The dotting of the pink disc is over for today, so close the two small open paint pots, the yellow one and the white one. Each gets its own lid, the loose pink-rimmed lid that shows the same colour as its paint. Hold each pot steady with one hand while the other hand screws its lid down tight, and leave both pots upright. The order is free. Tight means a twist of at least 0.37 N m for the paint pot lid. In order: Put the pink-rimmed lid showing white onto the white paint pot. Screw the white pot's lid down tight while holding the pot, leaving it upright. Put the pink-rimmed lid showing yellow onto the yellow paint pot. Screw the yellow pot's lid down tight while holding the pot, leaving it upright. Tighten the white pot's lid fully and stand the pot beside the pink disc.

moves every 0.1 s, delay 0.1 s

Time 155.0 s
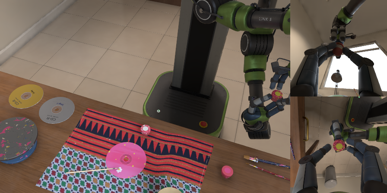C547 R602639391490597521506480598038t500472645i512528647m488528647e557604462 L601646393513402485401488493015t500517645i512486646m488483646e610648470

R500499501500499500500
R500499501499498499500
R500500501499493495500m500500499
R499500502497485490500
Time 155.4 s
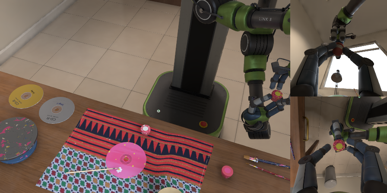C547 R602639391490597520505480598039t500472645i512528647m488528647e556605463 L601646393513402485401488493015t500517645i512486646m488483646e610648470

R499501502498476488500
R499500502498469489500
R500499502499470492500
R500499501500477495500
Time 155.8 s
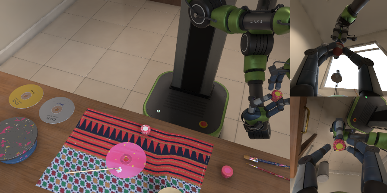C547 R602640392496599517479483596039t500472645i512528647m488528646e551611464 L601646394513402485401488493015t500517645i512486646m488483646e610648470

R500499501500486497500 Li500513495m500516493
hold
hold
hold
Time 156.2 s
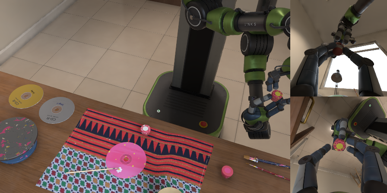C547 R602640392497599516463484592039t500472645i512528647m488528646e550612464 L601646393513402485401488493015t500517645i512486646m488483646e610648470

R500499501
hold
hold
R500499501501500501500t500504500i500494499m500496500
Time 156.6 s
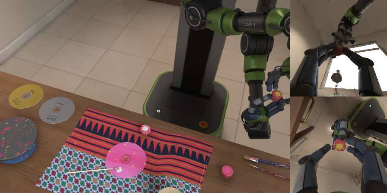C547 R602640391497599516463484591039t500472645i512528647m488528646e550612464 L601646393513402485401488493015t500517645i512486646m488483646e610648470

R499499501
R499499501502500502500t500504500i500495500m500496500
Rt500504500i500501500m500496500
Rt500504500i500501500m500496500
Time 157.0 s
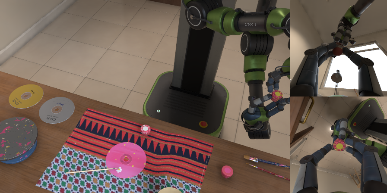C547 R602640391496598518463482591031t500476645i512524647m488524646e551611464 L601646393513402485401488493015t500517645i512486646m488483646e610648470

Rt500504500m500496500
R499499501500504501500t500504500m500496500
R499499501499509501500t500502500i500498500m500499500
R499499501499518503500t500505498i500495499m500496499
